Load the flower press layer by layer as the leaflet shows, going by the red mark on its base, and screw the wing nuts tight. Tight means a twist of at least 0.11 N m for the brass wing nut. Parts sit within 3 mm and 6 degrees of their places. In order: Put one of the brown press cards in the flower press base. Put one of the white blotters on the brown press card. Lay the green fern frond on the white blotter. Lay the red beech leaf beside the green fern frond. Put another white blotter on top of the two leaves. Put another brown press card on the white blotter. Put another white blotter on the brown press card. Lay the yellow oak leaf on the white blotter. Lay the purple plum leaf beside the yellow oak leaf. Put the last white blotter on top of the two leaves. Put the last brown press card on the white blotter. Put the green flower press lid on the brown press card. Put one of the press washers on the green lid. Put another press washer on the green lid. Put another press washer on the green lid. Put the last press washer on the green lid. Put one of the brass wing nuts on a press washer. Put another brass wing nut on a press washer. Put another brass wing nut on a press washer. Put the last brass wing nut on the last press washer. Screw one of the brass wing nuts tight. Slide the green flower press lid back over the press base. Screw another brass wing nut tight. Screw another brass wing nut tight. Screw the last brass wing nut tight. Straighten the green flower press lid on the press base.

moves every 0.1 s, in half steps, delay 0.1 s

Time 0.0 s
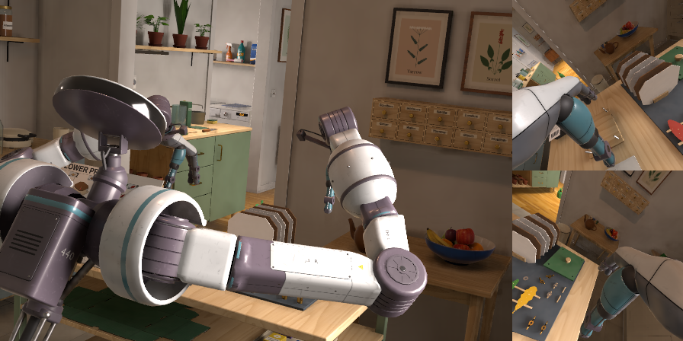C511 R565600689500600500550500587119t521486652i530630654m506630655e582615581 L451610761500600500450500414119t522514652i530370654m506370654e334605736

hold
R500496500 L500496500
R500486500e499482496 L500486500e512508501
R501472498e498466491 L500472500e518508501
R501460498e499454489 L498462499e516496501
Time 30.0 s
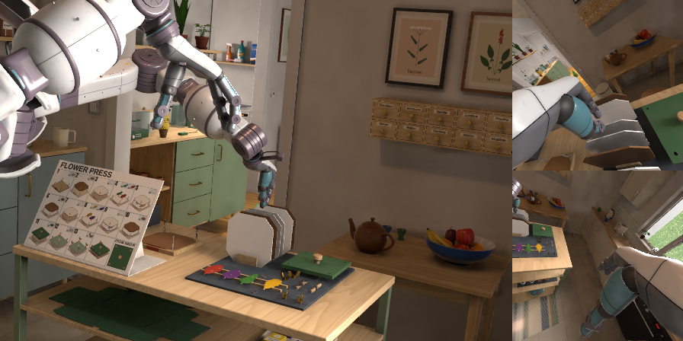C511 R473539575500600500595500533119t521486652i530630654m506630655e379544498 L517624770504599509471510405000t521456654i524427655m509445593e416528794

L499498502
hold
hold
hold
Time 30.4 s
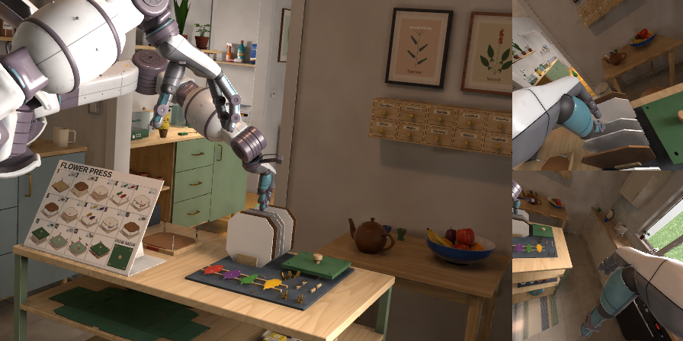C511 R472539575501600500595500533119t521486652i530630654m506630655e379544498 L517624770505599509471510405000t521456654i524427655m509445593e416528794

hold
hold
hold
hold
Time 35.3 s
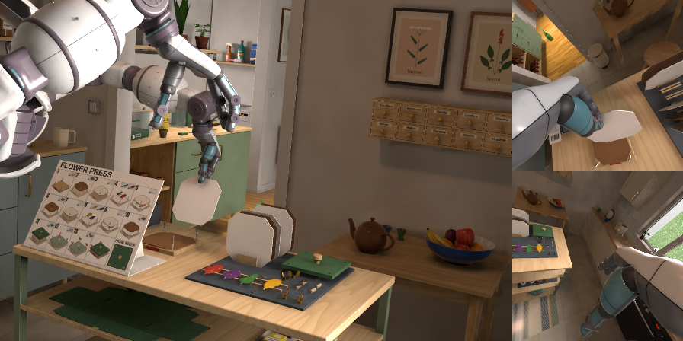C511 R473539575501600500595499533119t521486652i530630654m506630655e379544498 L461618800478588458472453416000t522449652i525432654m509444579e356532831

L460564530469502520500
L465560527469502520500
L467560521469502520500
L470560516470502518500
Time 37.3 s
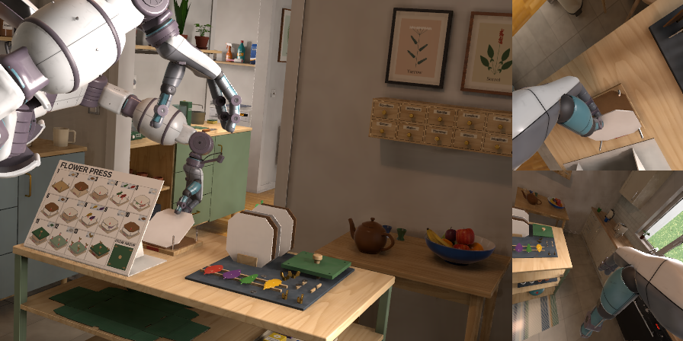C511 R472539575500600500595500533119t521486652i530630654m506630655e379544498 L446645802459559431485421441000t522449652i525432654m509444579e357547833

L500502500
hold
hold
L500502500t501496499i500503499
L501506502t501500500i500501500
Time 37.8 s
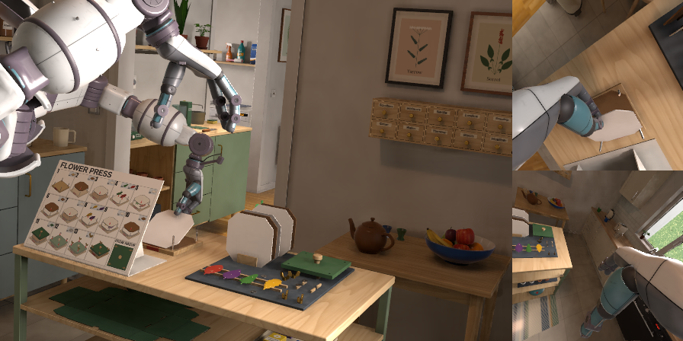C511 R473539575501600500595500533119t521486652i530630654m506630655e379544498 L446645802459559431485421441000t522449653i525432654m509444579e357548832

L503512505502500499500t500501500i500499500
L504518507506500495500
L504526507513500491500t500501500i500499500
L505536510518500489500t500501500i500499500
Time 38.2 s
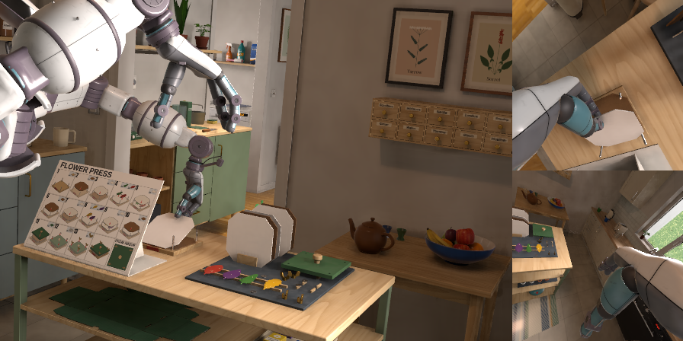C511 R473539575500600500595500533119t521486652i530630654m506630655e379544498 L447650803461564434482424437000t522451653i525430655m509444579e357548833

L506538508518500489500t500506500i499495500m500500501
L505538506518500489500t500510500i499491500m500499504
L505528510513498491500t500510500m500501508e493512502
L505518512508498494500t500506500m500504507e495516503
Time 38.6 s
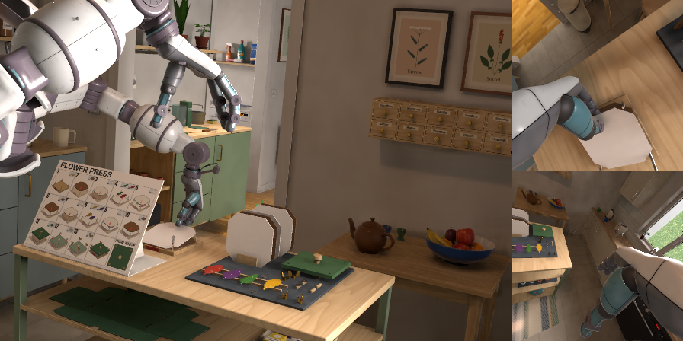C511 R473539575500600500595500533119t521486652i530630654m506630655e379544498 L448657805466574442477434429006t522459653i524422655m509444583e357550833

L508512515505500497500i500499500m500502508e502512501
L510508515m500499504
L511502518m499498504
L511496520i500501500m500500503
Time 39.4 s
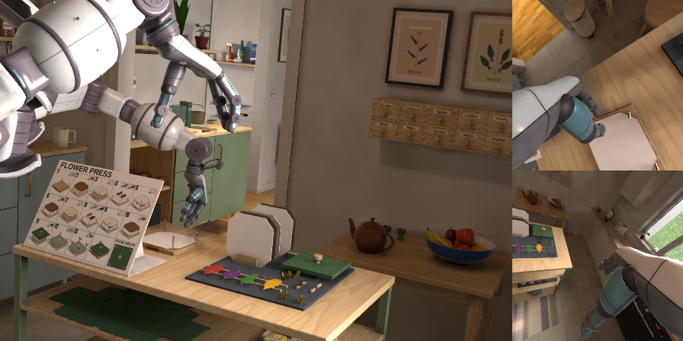C511 R472539575501600500595500533119t521486652i530630654m506630655e379544498 L451652811467576444476436427008t522462653i524422655m509445593e356550833

hold
hold
hold
hold
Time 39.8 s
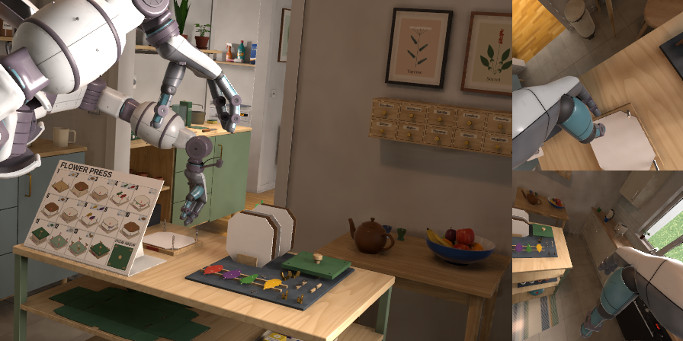C511 R473539575500600500595500533119t521486652i530630654m506630655e379544498 L451652811467576444476435427008t522462653i524422655m509445593e356550833

L498494493503512497500
L498490487507526496500
L497486482508534494500e498486499
L495488482508534494500e494484500
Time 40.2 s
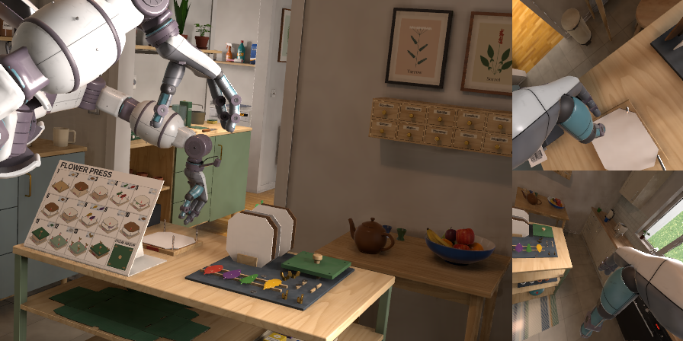C511 R473539575501600500595500533119t521486652i530630654m506630655e379544498 L450650808459579455460440431008t522462653i524422655m509445593e355549833

L495486482509534492500
L495486482507534492500
L495486482507534492500
L492486483505534491500
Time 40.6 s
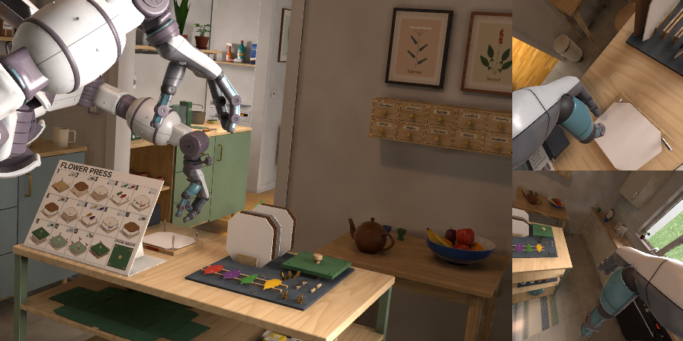C511 R473539575500600500595500533119t521486652i530630654m506630655e379544498 L449647805455584471440447440008t522462653i524422655m509445593e353547834

L493486481505532491500
L493484481505532491500
L493484481503532490500e478492504
L491486481503532490500e478492504
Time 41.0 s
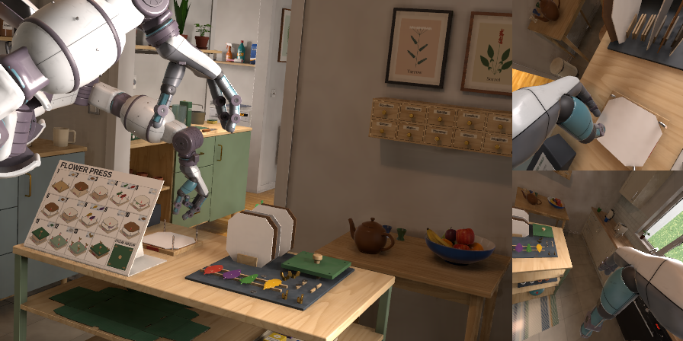C511 R473539575500600500595500533119t521486652i530630654m506630655e379544498 L447644802456588485423454456008t522462653i524422655m509445593e348546834

L492486479503534490500e478498504
L491484481501534490500e472500504
L491484481501534490500
L489486480501534490500
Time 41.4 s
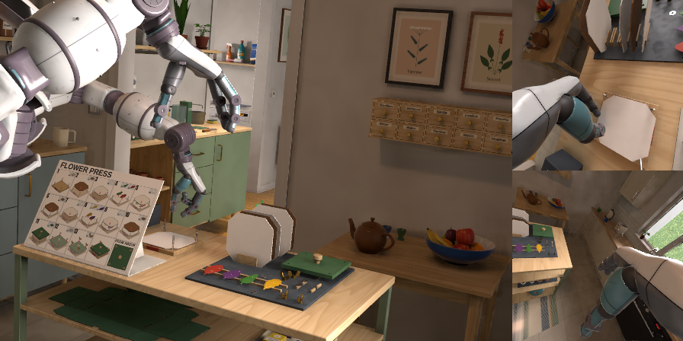C511 R473539575501600500595499533119t521486652i530630654m506630655e379544498 L446641798460592496412460474008t522462653i524422655m509445593e343546835

L488488478499534489500
L490486478497532489500
L488486478497532491500
L486490477497532491500
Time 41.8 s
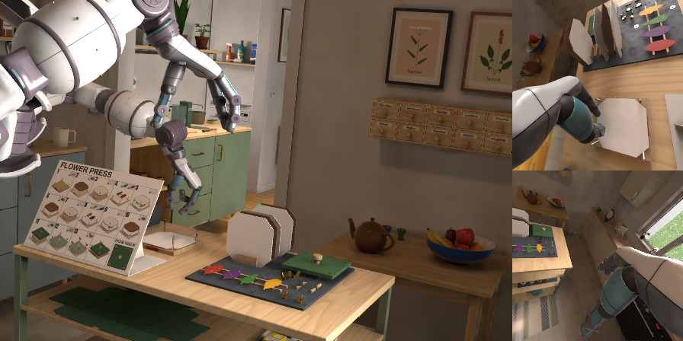C511 R473539575500600500595500533119t521486652i530630654m506630655e379544498 L444638793469595506405469501008t522462653i524422655m509445593e336547836

L487490473497534491500
L487492473497534491500
L485494473495534490500e470502502
L483498472495532490500e473502500
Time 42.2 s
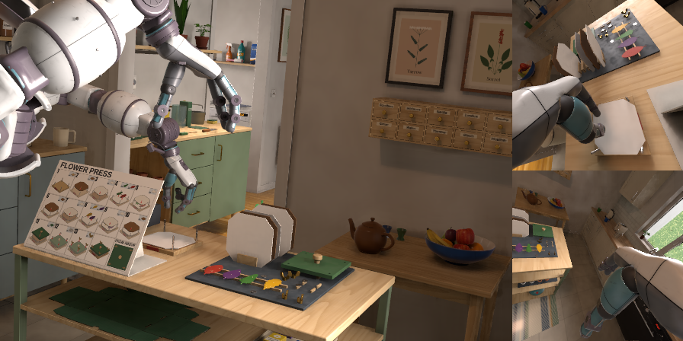C511 R473539575500600500595500533119t521486652i530630654m506630655e379544498 L441636787479597511406476526008t522462653i524422655m509445593e330548836

L484500470495532490500
L482506470492534491500
L482510468492534493500
L482512468492534493500
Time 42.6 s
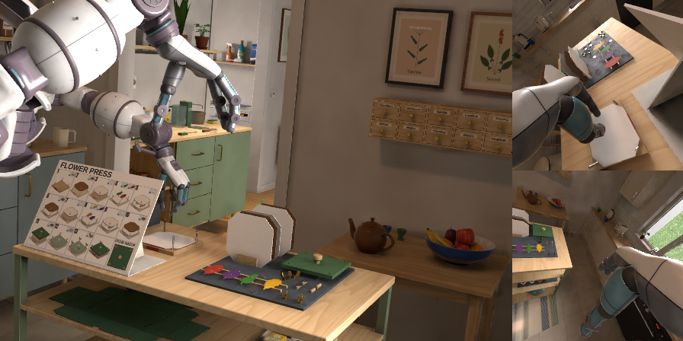C511 R472539575500600500595500533119t521486652i530630654m506630655e379544498 L438637780488599511415484550008t522462653i524422655m509445593e325550836

L482518468492534493500
L482524468490534493500
L481530465490534493500
L480538463490534493500
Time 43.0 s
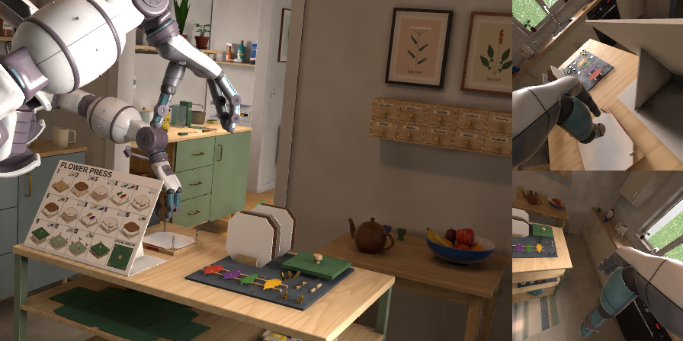C511 R473539575501600500595500533119t521486652i530630654m506630655e379544498 L434643772496600507430493571008t522462653i524422655m509445593e323553836

L480550461491532495500e518508501
L480560463490530497500e525510501
L484566470492526498500e529516500
L490566478494518498500e532516499
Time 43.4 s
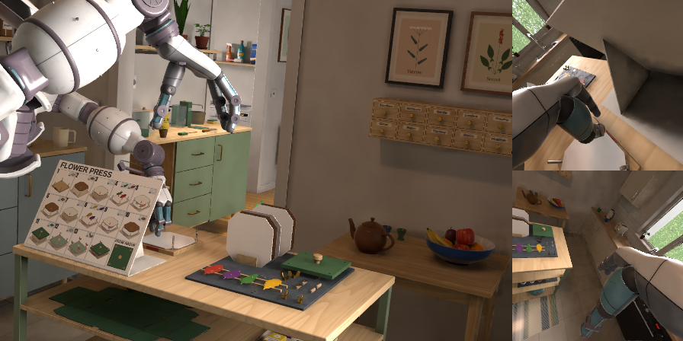C511 R473539575500600500595500533119t521486652i530630654m506630655e379545498 L431656765500600501446499584008t522462653i524422655m509445593e328556836

L492562485496508501500
L496548493498502499500
L495528496
L498508499
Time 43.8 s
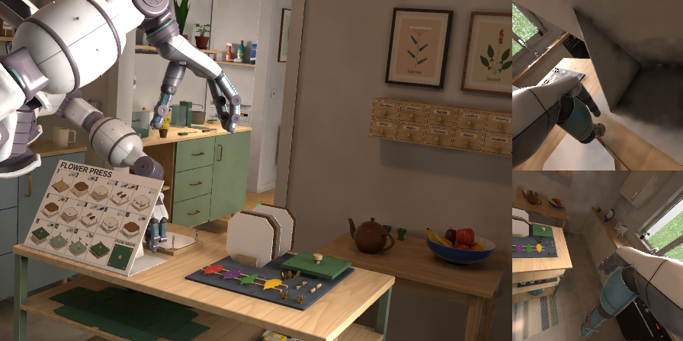C511 R473539575500600500595500533119t521486652i530630654m506630655e379544498 L430665763500600500448500586008t522462653i524422655m509445593e333559836

hold
hold
hold
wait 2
L502498507
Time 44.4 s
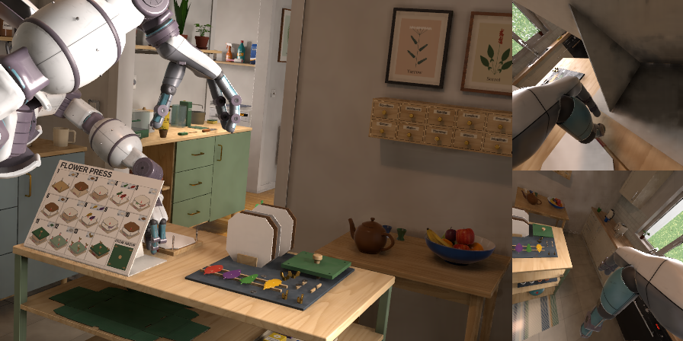C511 R473539575500600500595500533119t521486652i530630654m506630655e379544498 L430665763500600500448500586008t522462653i524422655m509445593e332559836

L507496512
L507498512
L505500510
hold
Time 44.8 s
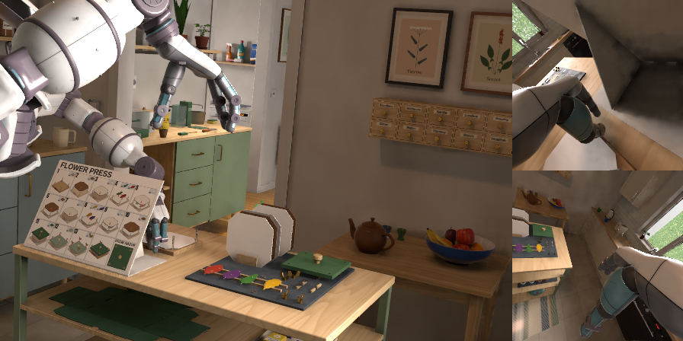C511 R473539575501600500595500533119t521486652i530630654m506630655e379544498 L431664766500600500448500586007t523461653i524422655m509445593e332559836

hold
Lt498501501
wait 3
Lt498501500
hold
Lt497502500
L496498493
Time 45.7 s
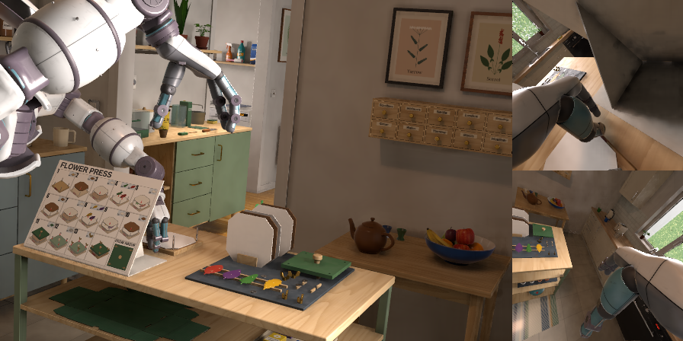C511 R473539575500600500595500533119t521486652i530630654m506630655e379544498 L431664766500600500448500585007t521461653i524422655m509445593e332559836

L492490485
L494476486t500501500
L497460491t501499500
L494448492
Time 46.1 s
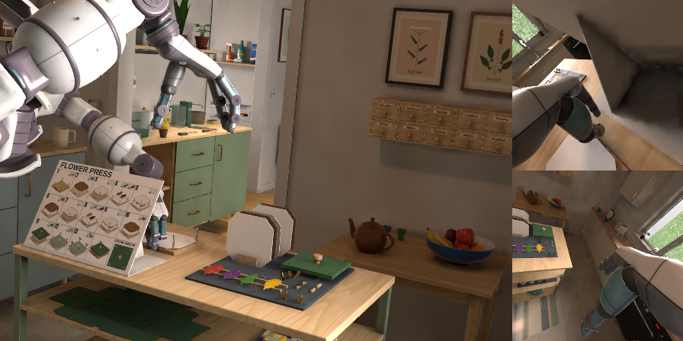C511 R473539575500600500595500533119t521486652i530630654m506630655e379544498 L430659763500600500448500586008t520462653i524422655m509445593e330558836

L494448492t501499500e481484501
L496468493e494484500
L501488498e500494500
hold
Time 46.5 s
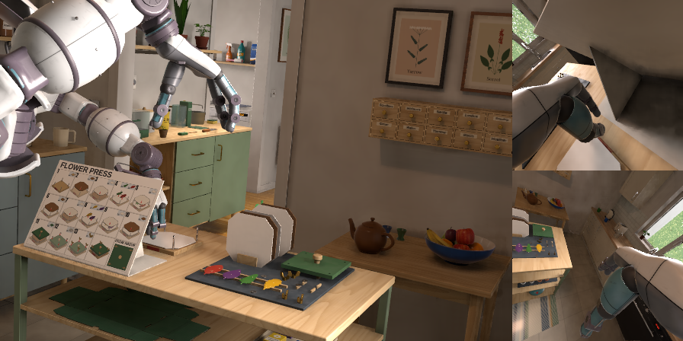C511 R472539575500600500595500533119t521486652i530630654m506630655e379544498 L429652762500600500448500586007t521461653i524422655m509445593e327555836

hold
hold
hold
hold
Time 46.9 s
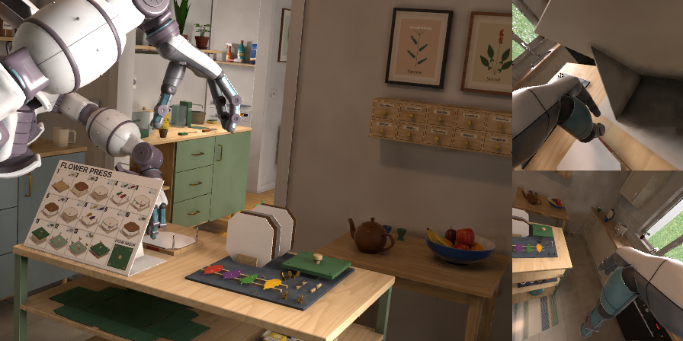C511 R472539575501600500595500533119t521486652i530630654m506630655e379544498 L429652762500600500448500586007t521461653i524422655m509445593e327555836

hold
L500472500
L500448500
L498458499
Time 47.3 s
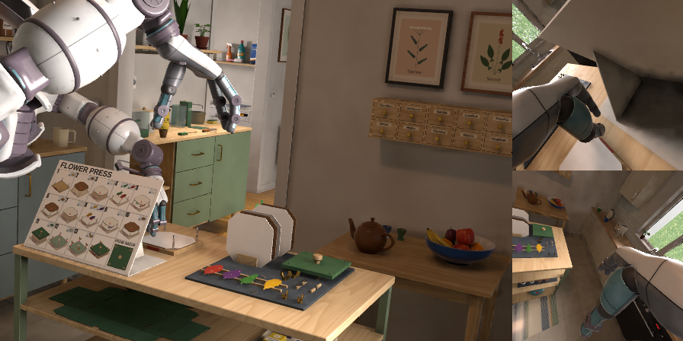C511 R473539575500600500595500533119t521486652i530630654m506630655e379544498 L429645762501600500448500586007t521461653i524422655m509445593e325554836

hold
hold
hold
hold
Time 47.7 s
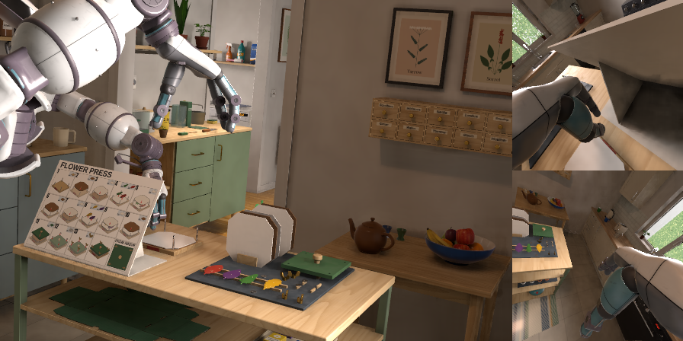C511 R473539575500600500595500533119t521486652i530630654m506630655e379544498 L429644762500600500448500586007t521461653i524422655m509445593e325554836

hold
Lt500501500i499498501
Lt500512502i498485503
Lt500529503i498471502
L502500501t500545500i498457498
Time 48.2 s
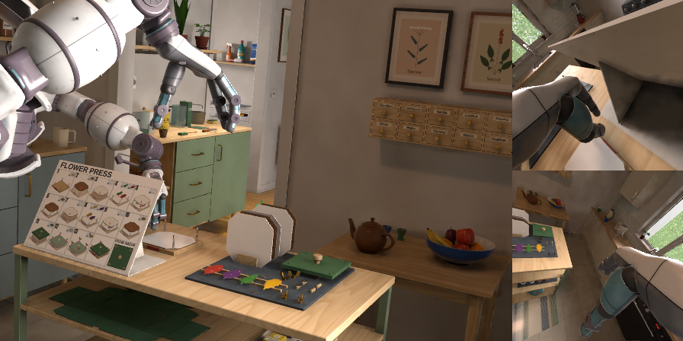C511 R472539575501600500595500533119t521486652i530630654m506630655e379544498 L429644762500600500448500586025t521472655i522408657m508445593e325554836

Lt501538498i500466497
Lt501527495i500476495
hold
hold
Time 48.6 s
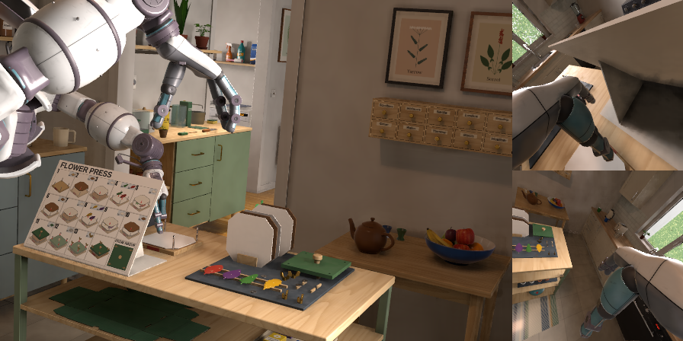C511 R473539575500600500595500533119t521486652i530630654m506630655e379544498 L429644762500600500448500586081t522512652i522375654m508445593e325554836

hold
hold
hold
L540504491t500492502i500502500
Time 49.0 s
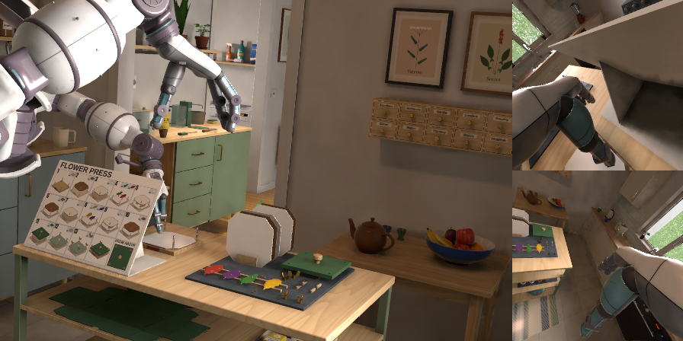C511 R473539575500600500595500533119t521486652i530630654m506630655e379544498 L429644762500600500448500586083t522514651i522376654m508445593e325554836

L580508482498498499500t500488502i500506500e590488497
L599510477500496500500t500485502i500508500e609486492
L599508477500494500500t500487500i500508499e601490488
L595508476500492500500t500489500i500508499e599494483
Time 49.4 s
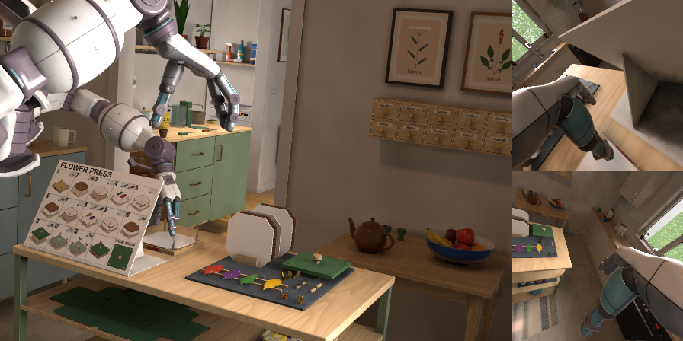C511 R473539575500600500595500533119t521486652i530630654m506630655e379545498 L448647758499600499446500584063t522499654i522385655m508445593e346552835

L593504475501492498500t500490500i500509500e594494480
L590506470501490496500t500491498i500510497e591494475
L589510466501488498500t500490491i500511491e590494472
L588510457501486498500t501490486i501511486e589492468
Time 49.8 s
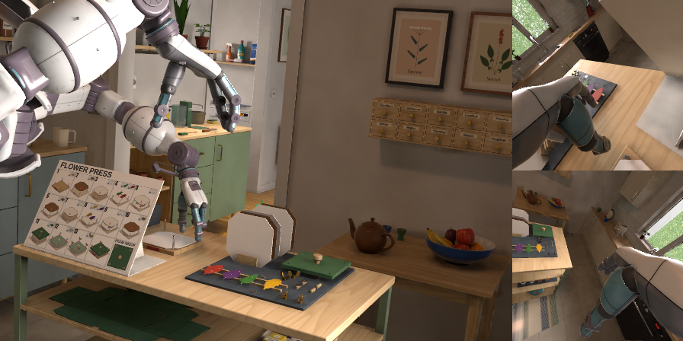C511 R472538575501600500595500533119t521486652i530630654m506630655e379544498 L465648753499600500441500581047t522488653i522396653m508445593e367551830

L586510450501486498500t502490482i503509484e588492463
L581506445501484496500t502493487i503509489e587486459
L574508438501482498500t501493493i501503494e586484455
L568508432499482498500t500495498i500503499e586480450
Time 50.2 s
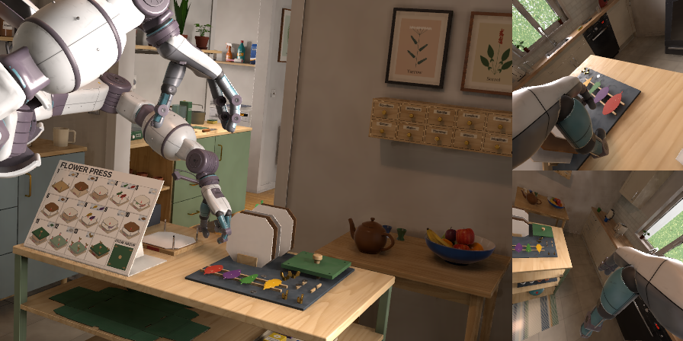C511 R473539575500600500595500533119t521486652i530630654m506630655e379544498 L485651741499600500431499572027t524475634i525410635m508445593e387549821

L567506428499480496500t500500501i500502499e583476445
L562510424501478496500t500497500i501507498m500500497
L560508424501476498500t500502500i500501500m500501500
L557512427501476498500t500499499
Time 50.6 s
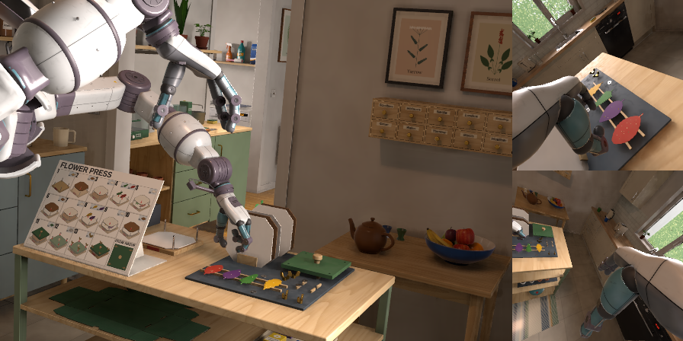C511 R473539575500600500595500533119t521486652i530630654m506630655e379544498 L498652727499600499422500562023t524473634i525414634m508445592e404546809

L551518432501478498500t500499499
L542524443501478496500e546534457
L531532457501480496500t500499500m500499500e535538466
L519538477499488498500
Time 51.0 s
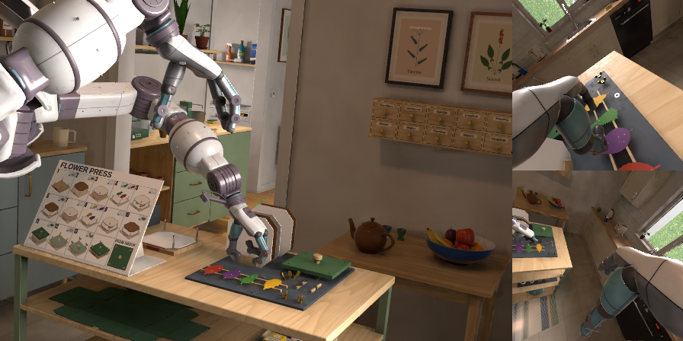C511 R473539575500600500595500533119t521486652i530630654m506630655e379544498 L509658713500600500412500547022t524471633i525412635m508446593e415552799

L506544493
L501528502
L498508501501500498500
L498500499
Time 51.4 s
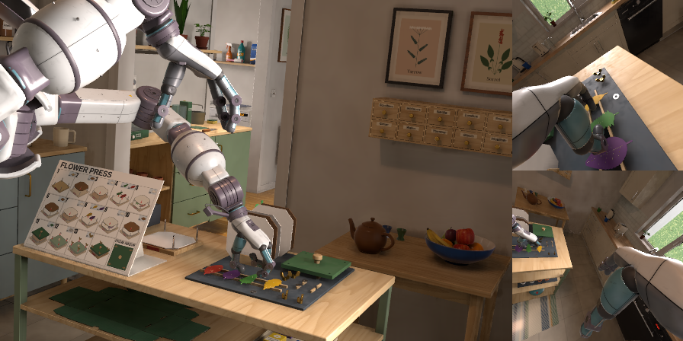C511 R473539575501600500595500533119t521486652i530630654m506630655e379545498 L510664712500600499411500545023t524472633i525412635m508445593e416557798

hold
hold
hold
hold
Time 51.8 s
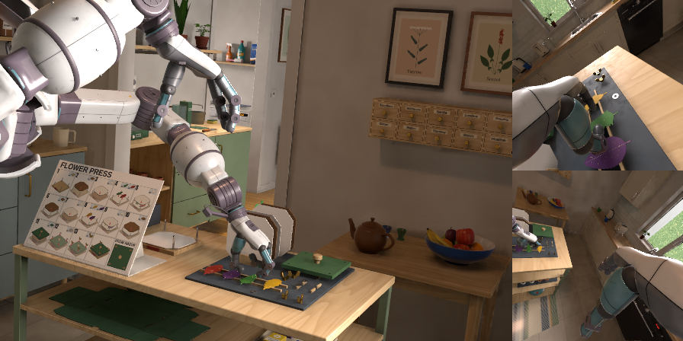C511 R473539575500600500595500533119t521486652i530630654m506630655e379545498 L510664711500600500411500545023t524472633i525412635m508445593e416558798

hold
hold
hold
L498510501
L496520505
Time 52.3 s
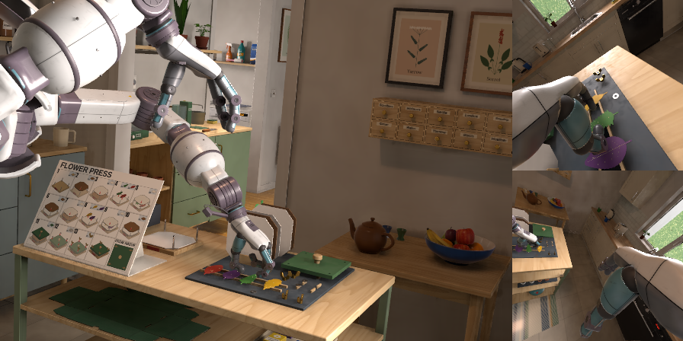C511 R472539575501600500595500533119t521486652i530630654m506630655e379545498 L509664712500600500411500545023t524472633i525412635m508445593e416558798

L497524503
L499518502
L500510500
hold
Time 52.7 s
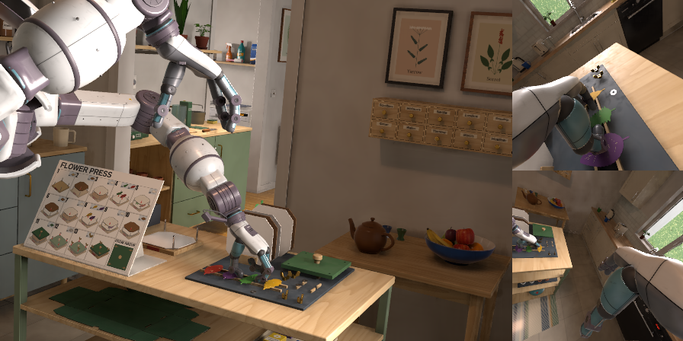C511 R473539575501600500595500533119t521486652i530630654m506630655e379545498 L509668712500600499411500545022t524471633i525412635m508445593e416561798

hold
hold
Lt500499501i500502500
Lt500495500i500505500
